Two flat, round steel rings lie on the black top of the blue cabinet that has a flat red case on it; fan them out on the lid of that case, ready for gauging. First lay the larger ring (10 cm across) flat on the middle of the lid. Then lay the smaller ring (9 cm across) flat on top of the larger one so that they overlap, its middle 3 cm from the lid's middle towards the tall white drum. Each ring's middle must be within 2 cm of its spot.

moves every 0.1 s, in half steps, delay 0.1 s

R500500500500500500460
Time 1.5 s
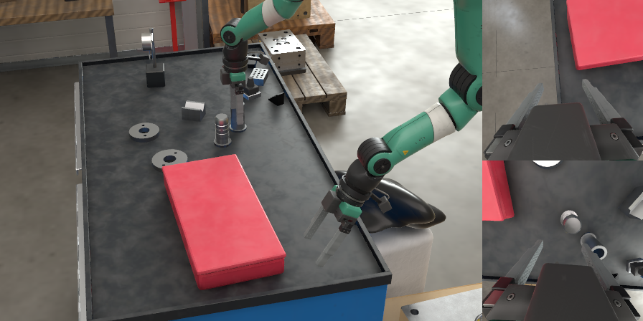C534 R493751679500600500481500598080e533646661 L533750532453588491481500598080e610659548

R494500501500502503460
R489498501499506507460
R478496502502512514460
R466490504501520521460
R458484505500524528460
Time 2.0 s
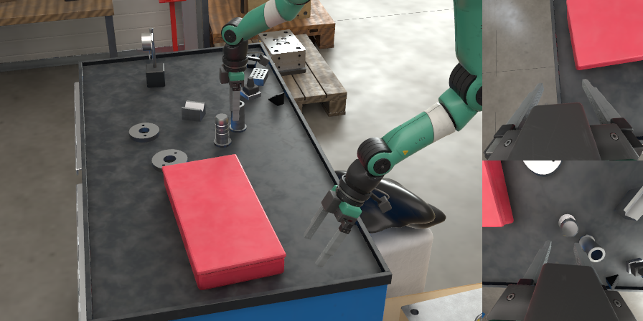C534 R491750679494600501486499599039e535648660 L533750533453588491481500598080e610659548

R457476506498526532468
R459470506498526532500
R462466503498526532500
R470466502499520527500
R480472502498514522500
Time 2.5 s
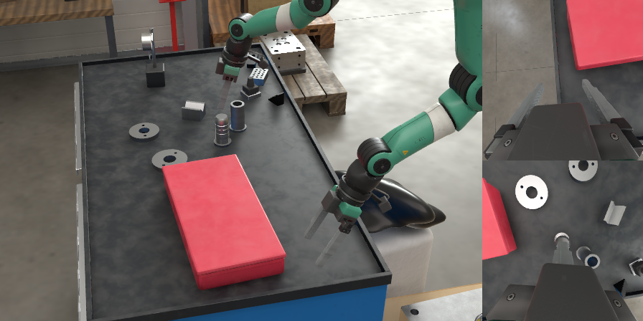C534 R481744680471596503506499600000e545654656 L533750532453588491481500598080e610659548

R489482501498508512500
R494492501
hold
hold
hold
B499498505
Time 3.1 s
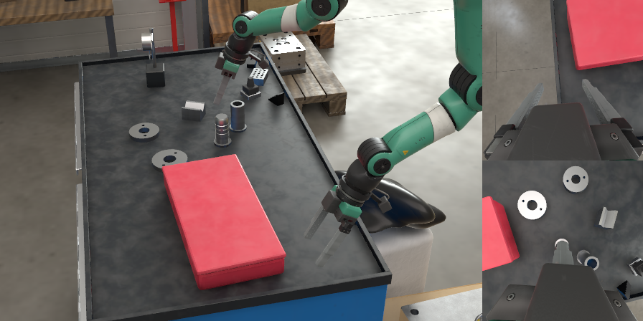C534 R479741680465593504511500599000e550656654 L533750533453588491481500598080e610659548

B498495513
B496492522
B495489530
B494486539
B493483546
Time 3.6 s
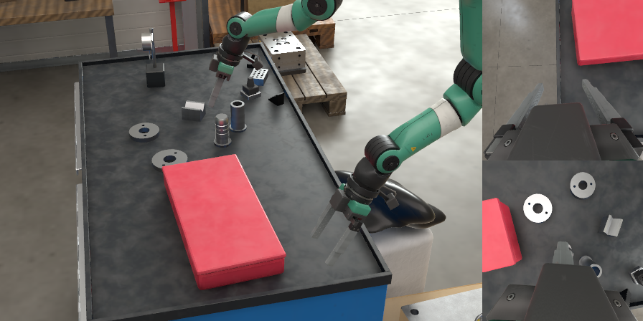C534 R473741676465594501502500600000e546656656 L540750533454588487472500596080e615659555

B491480553
B490477560
R500500500499500502500 B490475566
B490474571
R500500500 B489472575
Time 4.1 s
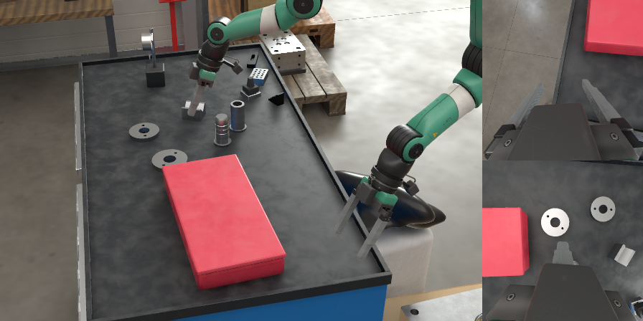C534 R459741661465593492480500598000e534656659 L556750538458588476451500587080e625659577

B488470578
B488469581
R500500500500500500500 B488469582
B488469583
B488469583
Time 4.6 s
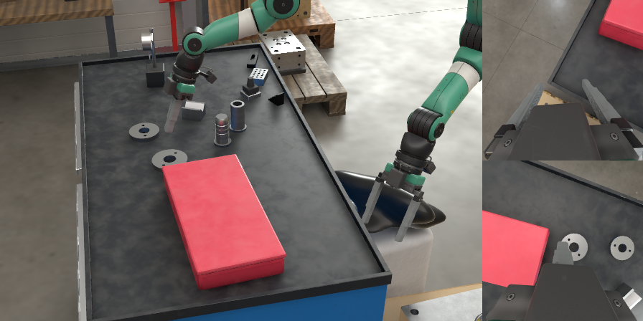C534 R446741639469593482451500587000e519656659 L576750550467588465427500568080e630659608

B488469582
B489470579
B489472576
B489473572
B490475567
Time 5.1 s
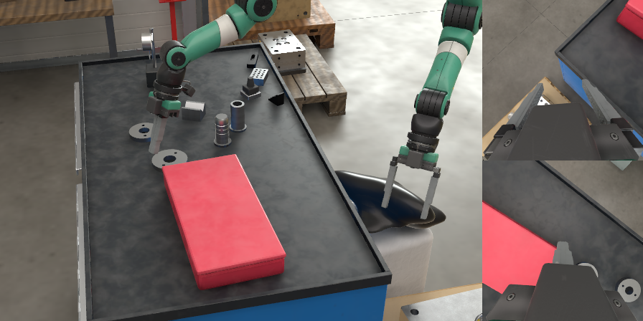C534 R440741616475593475430500571000e507656655 L589750565477588457412500547080e627659632

B491477561
B492480555
B492482549
B493485541
B494488533
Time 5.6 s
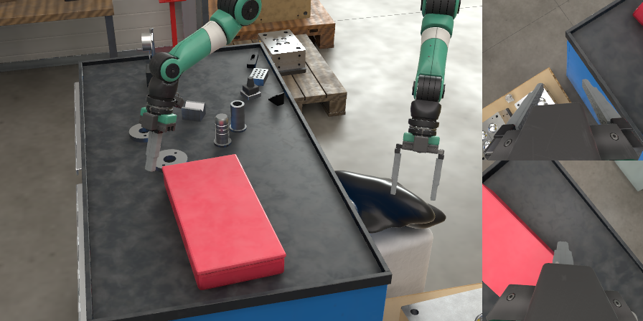C534 R441741597481593470416500554000e496656648 L597750580488588454403500526080e617659656

B496491524
B498494516
B499497507
hold
R500500500
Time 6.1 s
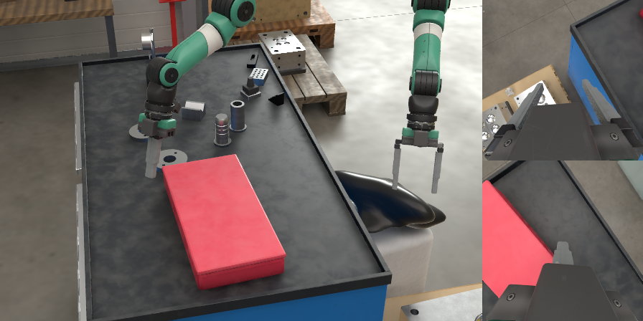C534 R441741592482593469413500549000e493656647 L599750584490588453402500520080e615659661

hold
hold
R500500500496502502500
R498500499490504502500
R498500499482508503500
R497496497474512507500
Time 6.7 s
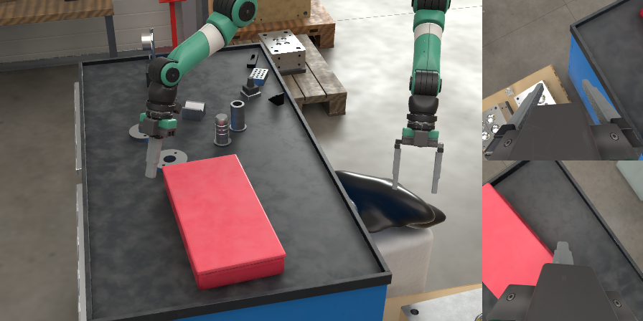C534 R441741592481591464414502551000e495657649 L599750584490588453402500521080e615659661

R499496504468516508500
R498494509466520511500
R497494516464522512500
R497494523466524514500
R498494532469528513500
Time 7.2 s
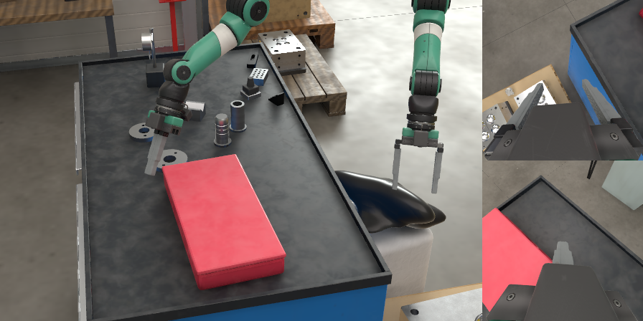C534 R441740594466577446423510562000e504660658 L599750584490588453402500521080e615659661

R497494536470530515500
R498492544475534516500
R497492552479536514500
R498492557483538512500
R498494560487540510500
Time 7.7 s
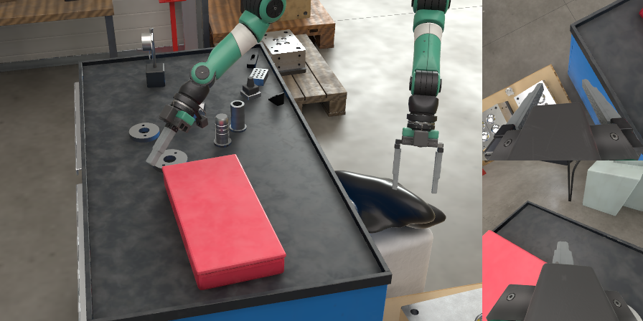C534 R440738604444561444440516578000e514661665 L599750584490588453402500521080e615659661

R500496554492534507500
R500494538495526506500
R499496530496520505500
R500496528499518502500
R501496537500522500500e516498515 Le500500500
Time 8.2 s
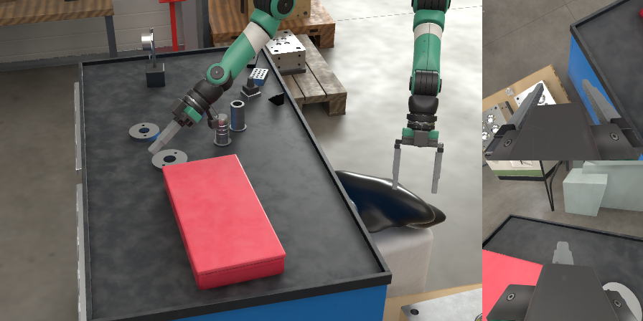C534 R440737614431556455457518589000e519660668 L599750584490588453402500521080e615659661

R501494550498532499500
R506496566501540496500
R508494576502544491500
R505494573503544490500
R505492571502542488500
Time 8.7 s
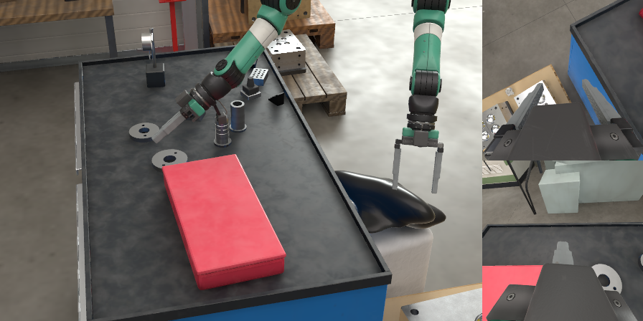C534 R441736627423559474482518597000e523660672 L599750584490588453402500521080e615659661

R507492567503542487500
R508492566504542483500
R509494562505540481500
R509492556504540480500
R509492553504538480500
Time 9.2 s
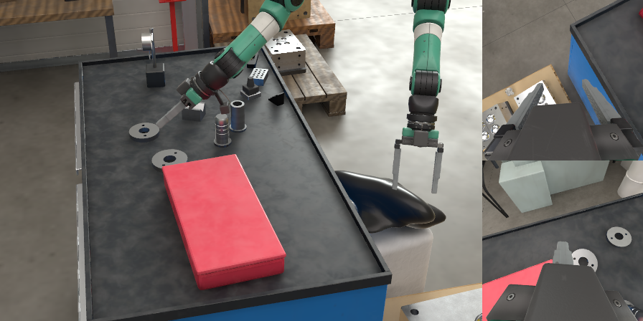C534 R443734643428570503519515597000e526659676 L599750584490588453402500521080e615659661

R508492548502538476500
R510494542501536473500
R511494534500534472500
R512496530498532470500
R511496524495530471500
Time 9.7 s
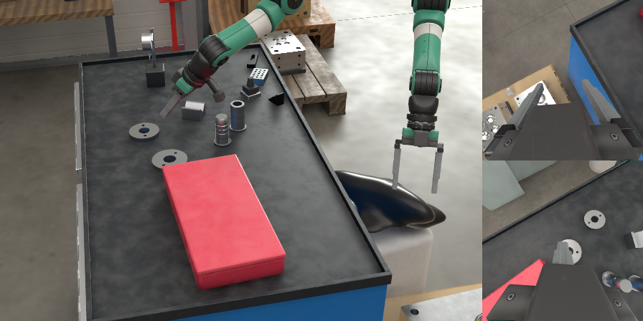C534 R446733652448583521548508588000e524660672 L599750584490588453402500521080e615659661

R509498518494528469500
R508498512493524471500
R508500506493520477500
R506500502495514483500
R504500501496508489500
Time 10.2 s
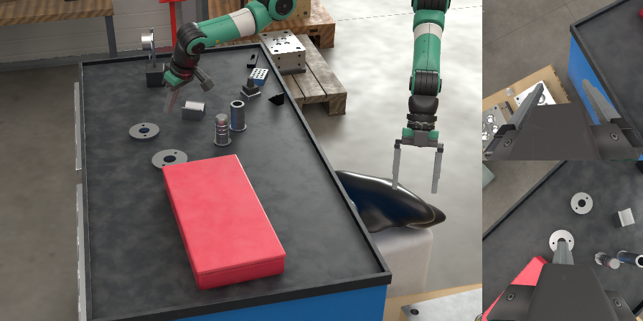C534 R448732655470593523563501577000e518661666 L599750584490588453402500521080e615659661

R502500501
hold
hold
R500502500 L500502500
R500512500e498512499 L500512500e500512500
R500528500e498528499 L500528500e500528500
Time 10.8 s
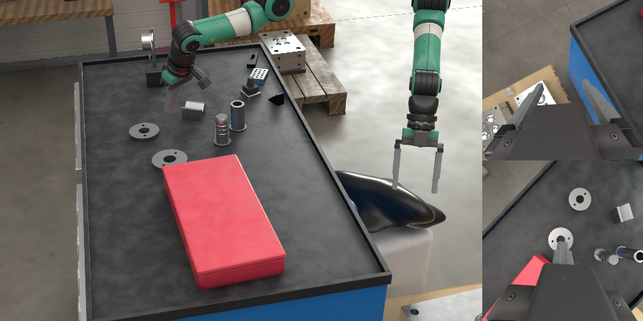C534 R448733655473594523565500576000e517661666 L599750584490588453402500521080e615659661

R500544500e498542499 L500544500e500544500
R500556500e498548499 L500556500e499550494
R498558499e498550499 L500558500e499550494
R498556499e498550499 L500556500e498550496
R500552500e498550499 L500552500e500550497
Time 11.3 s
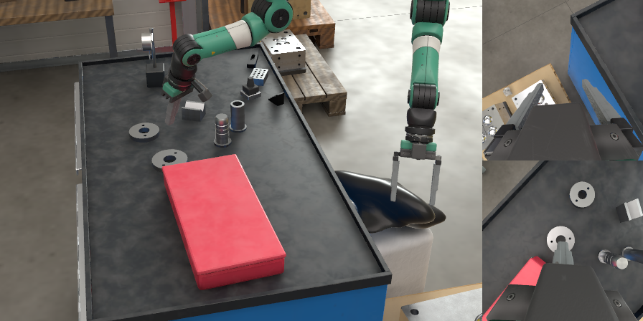C534 R448744655473593523565500576000e517672666 L599761584490588453402500521080e614670660

R502548501e500548500 L500548500e500548500
R500546500e500548500 L500544500e500548500
R500546500e500548500 L500546500e500548500
R500546500e500548500 L500546500e500548500
R500538500e502548501 L500538500e501546506
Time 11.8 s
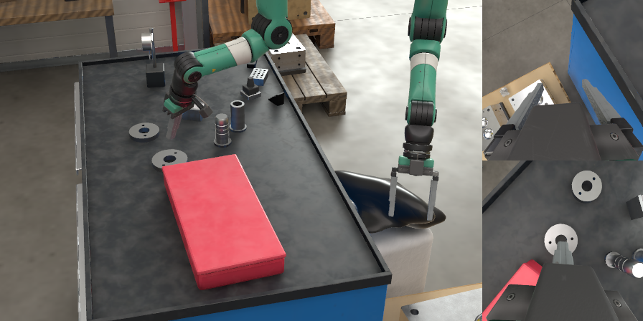C534 R448755655473593523565500576000e517683666 L599772584490588453402500521080e614681660

R500522500e502536501 L500522500e501534508
hold
L500502500
hold
hold
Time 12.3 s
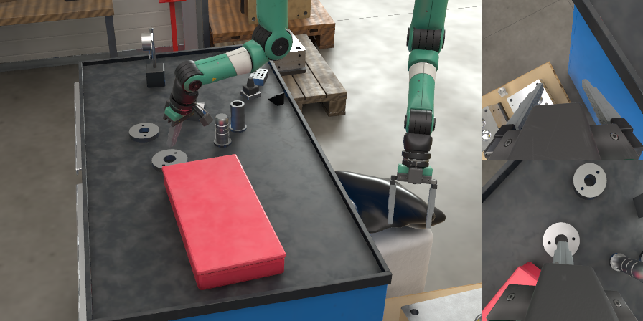C534 R448759655473594523565500576000e517688666 L599776584490588453402500521080e615686661

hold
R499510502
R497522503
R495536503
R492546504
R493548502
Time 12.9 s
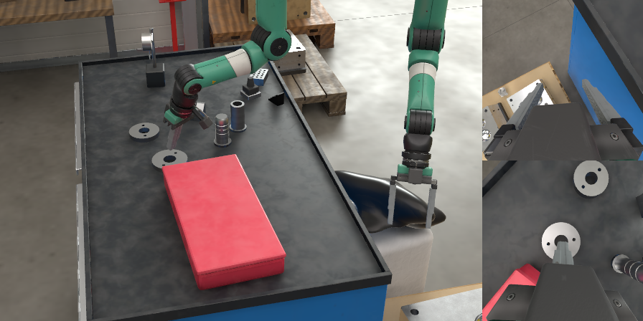C534 R447763656473593523565500576000e515688665 L599776584490588453402500521080e615686661

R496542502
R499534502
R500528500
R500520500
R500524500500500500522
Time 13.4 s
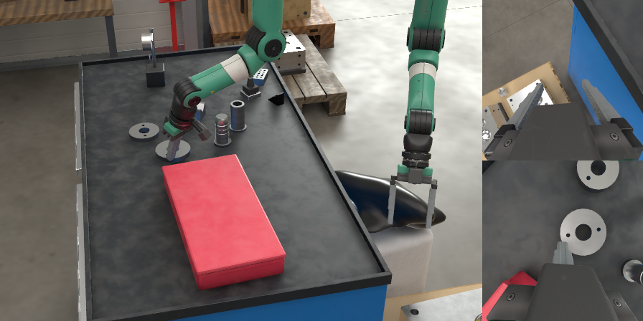C534 R446770656473593523565500576000e513687664 L599776584490588453402500521080e615685661

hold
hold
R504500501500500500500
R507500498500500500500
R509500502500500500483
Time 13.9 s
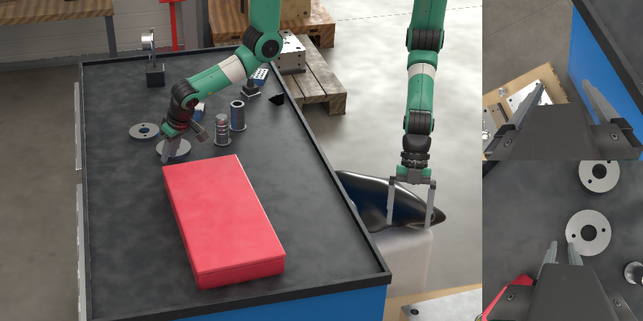C534 R445770656473593525565498576022e512688663 L598777584490588453402500521080e615686661

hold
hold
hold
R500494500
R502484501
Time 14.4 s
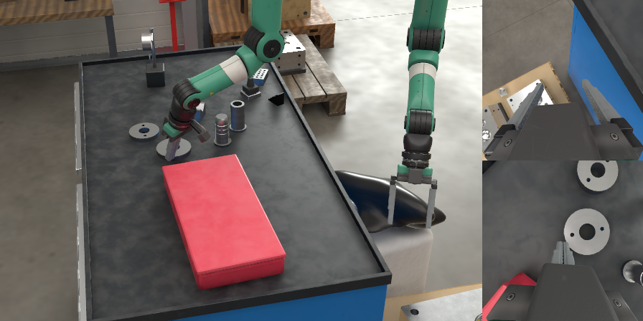C534 R446770656473593525565498576000e512688663 L599776584490588453402500521080e615686661

R502470507498502499500
R502460517498506499500
R503462538497516500500
R506472556497522500500
R508486563497526500500
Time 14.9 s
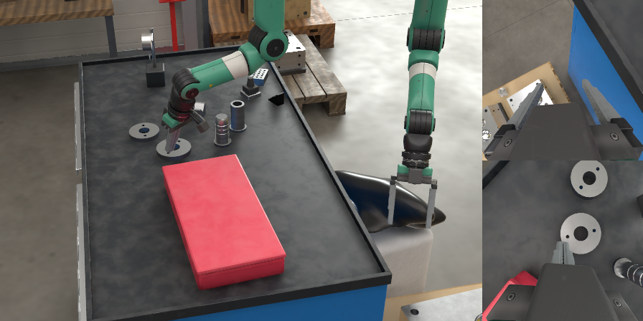C534 R446763660475593525569499572000e516687665 L598776584490588453402500521080e615685661

R507496555499522502500
R506504541499516502500
R504506527500510500500
R502504514500506500500
hold
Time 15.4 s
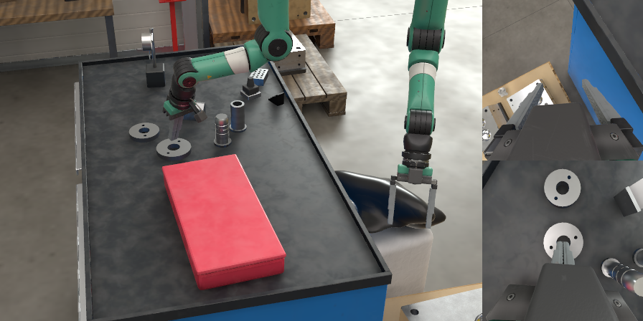C534 R448763671478594527579501562000e518687665 L599776584490588453402500521080e615685661

hold
hold
R500508500
R500516500
R500526500
R500532500501500498500
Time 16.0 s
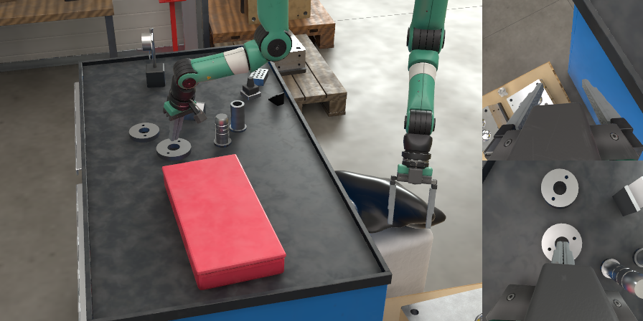C534 R448765671478594527579501561000e517687665 L599776584490588453402500521080e615685661

R500532500
R500530500
R500524500
R500520500
R500516500
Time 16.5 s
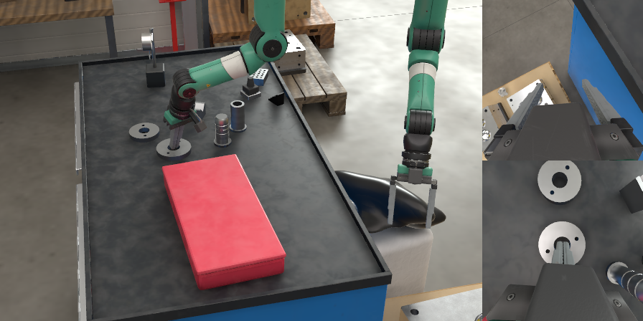C534 R448771671479594528579500561000e514688664 L599776584490588453402500521080e615685661

R500512500500500500522
hold
hold
hold
hold
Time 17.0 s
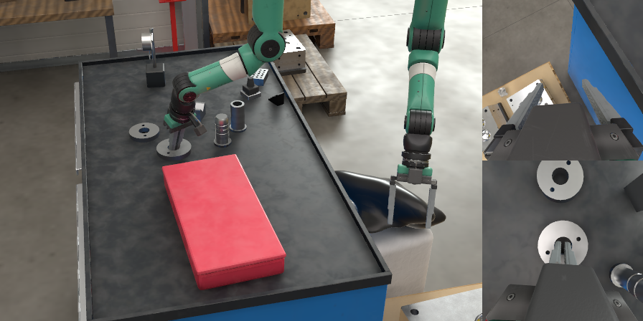C534 R448773671479594528579500561008e514688664 L598776584490588453402500521080e615685661

hold
R502500501
hold
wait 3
R502488501
R501472498500498500500
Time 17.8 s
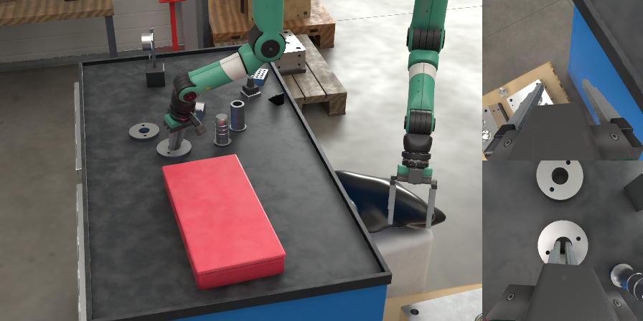C534 R448773671479594528579500561010e514688664 L599776584490588453402500521080e615686661

R503442487500494500500
R507420472502490501500
R520414447502480501500
R530420421500470500500
R539436401500462500500
